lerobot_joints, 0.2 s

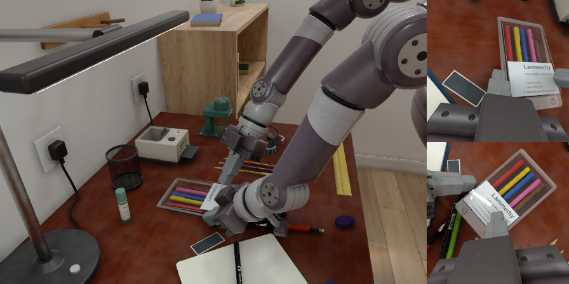R joints -25 40 48 56 66 13 -95, 548 88 59, 36 40 -85, 83 -56 9, 0. L joints 10 28 82 48 129 31 -144, 556 188 24, 68 -28 -67, -23 -96 16, 0. Torso joints 686. Camera 382 692 514, 27 -83 -49, -96 -29 -3
{"right_j1.pos": -24.8, "right_j2.pos": 40.2, "right_j3.pos": 48.4, "right_j4.pos": 55.7, "right_j5.pos": 66.4, "right_j6.pos": 13.4, "right_j7.pos": -95.1, "right_grip.pos": 0, "left_j1.pos": 10.1, "left_j2.pos": 27.8, "left_j3.pos": 82.2, "left_j4.pos": 47.6, "left_j5.pos": 129.3, "left_j6.pos": 30.6, "left_j7.pos": -144.0, "left_grip.pos": 0, "t1.pos": 685.7}

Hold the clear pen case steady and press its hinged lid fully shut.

{"right_j1.pos": -26.4, "right_j2.pos": 45.0, "right_j3.pos": 43.1, "right_j4.pos": 56.3, "right_j5.pos": 63.9, "right_j6.pos": 12.7, "right_j7.pos": -91.0, "right_grip.pos": 0, "left_j1.pos": 9.9, "left_j2.pos": 27.6, "left_j3.pos": 82.5, "left_j4.pos": 47.5, "left_j5.pos": 129.5, "left_j6.pos": 30.7, "left_j7.pos": -144.1, "left_grip.pos": 0, "t1.pos": 685.7}
